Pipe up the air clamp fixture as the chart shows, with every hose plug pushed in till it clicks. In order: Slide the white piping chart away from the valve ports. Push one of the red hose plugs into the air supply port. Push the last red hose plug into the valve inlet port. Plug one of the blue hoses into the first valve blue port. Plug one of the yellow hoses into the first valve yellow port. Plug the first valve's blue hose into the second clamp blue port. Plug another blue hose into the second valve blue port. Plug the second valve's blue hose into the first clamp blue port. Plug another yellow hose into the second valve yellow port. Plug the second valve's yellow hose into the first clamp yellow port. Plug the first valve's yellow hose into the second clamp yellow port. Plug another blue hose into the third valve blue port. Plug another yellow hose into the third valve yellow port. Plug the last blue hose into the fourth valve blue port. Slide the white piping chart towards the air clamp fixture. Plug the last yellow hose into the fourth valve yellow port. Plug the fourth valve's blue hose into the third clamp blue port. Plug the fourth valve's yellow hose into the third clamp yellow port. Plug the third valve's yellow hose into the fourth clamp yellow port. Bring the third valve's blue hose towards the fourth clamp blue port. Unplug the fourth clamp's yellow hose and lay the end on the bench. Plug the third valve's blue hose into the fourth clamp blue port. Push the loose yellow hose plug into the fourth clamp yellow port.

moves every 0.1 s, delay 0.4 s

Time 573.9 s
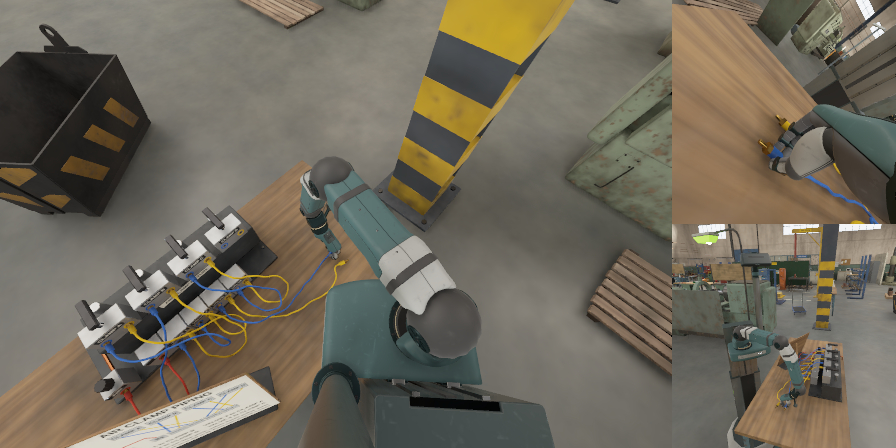C564 R494740338492599493568500426008t515533625i521557625m504556625e497606330 E503563

R479450474501469517500
R478453476500469516500
R474456478500468515500
R465466483500469513500
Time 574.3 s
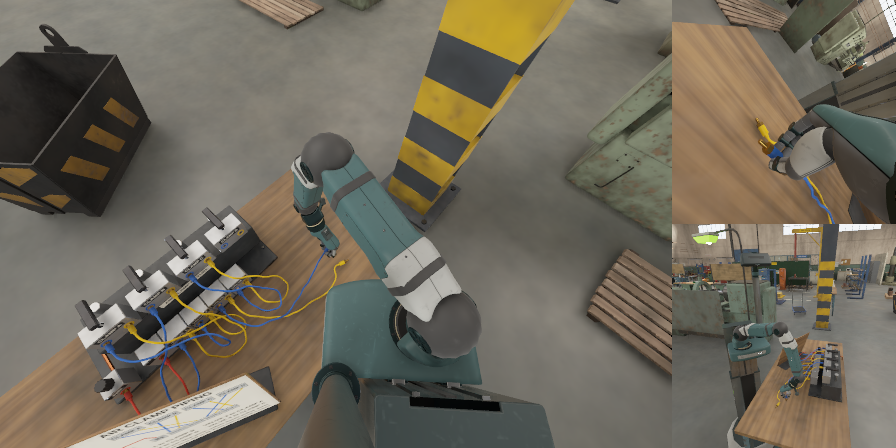C564 R489721332479597490583513445008t515533625i521557625m504556625e495580321 E503563

R451479490500469511500
R441490497500471510500
R437495500499473509500
R437497501499475508500
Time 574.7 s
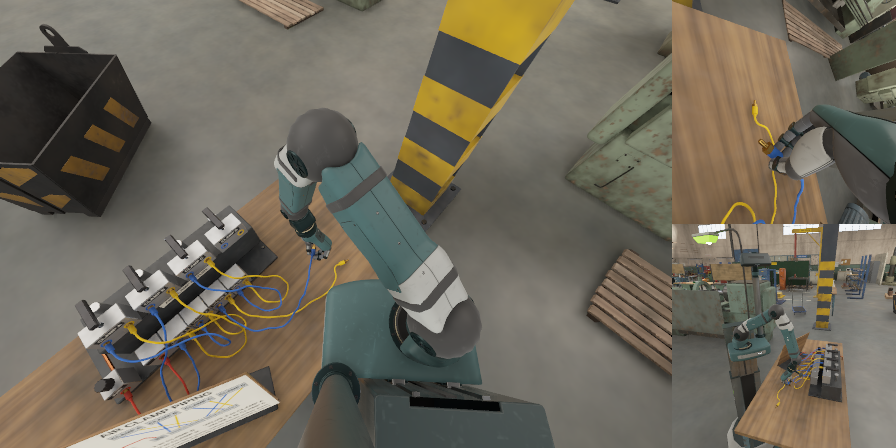C564 R477702321464591478593534487008t515533625i521557625m504556625e495562306 E503563

R436498501500476508500
R436498502500477508500
R438498502500478507500
R446504504500482506500
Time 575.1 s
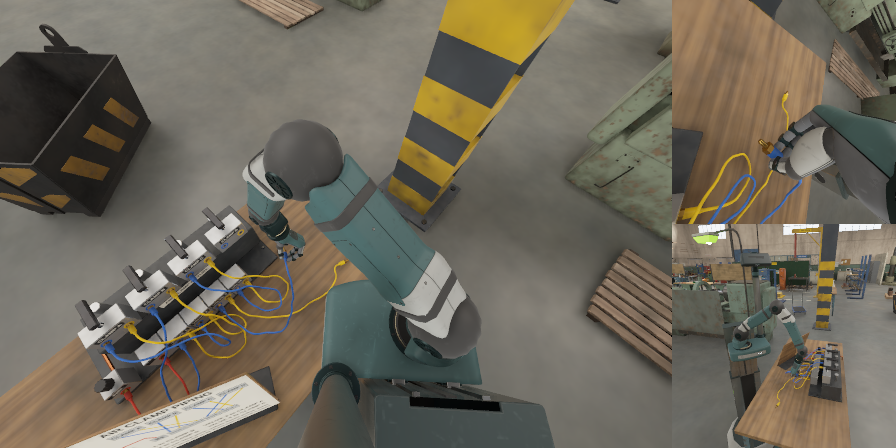C564 R452697317465586462586546524008t515533625i521557625m504556625e487565299 E503563

R459514509500489504500
R474520512501496503500
R485519512
R493513509
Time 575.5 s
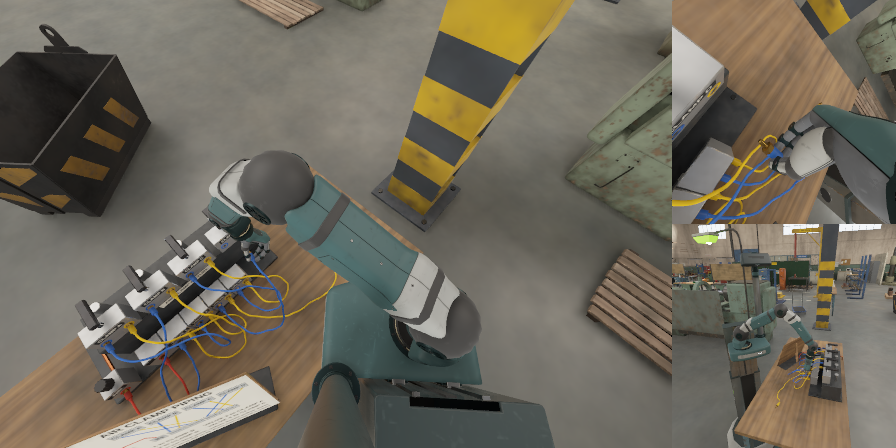C564 R426696316471582451568554550008t515533625i521557625m504556625e478575296 E503563

hold
hold
hold
hold
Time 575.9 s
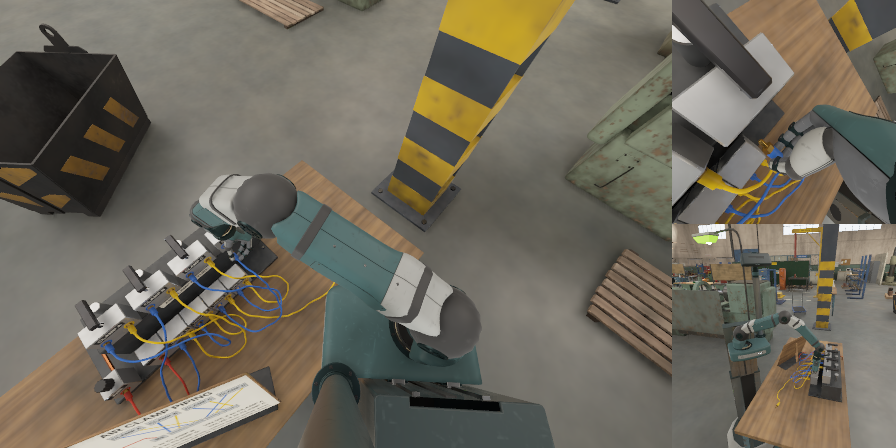C564 R415703320472581449563556554008t515533625i521557625m504556625e474586297 E503563

hold
R497503500500503500500
R494505501501505499500
R492504503501504499500
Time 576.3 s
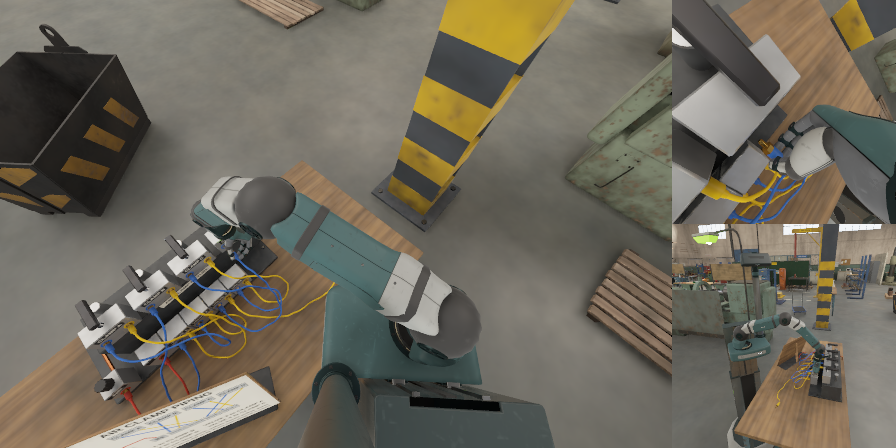C564 R415704320472581449563556554008t515533625i521557625m504556625e474586298 E503563

R493502505500502500500
R496500504
hold
hold
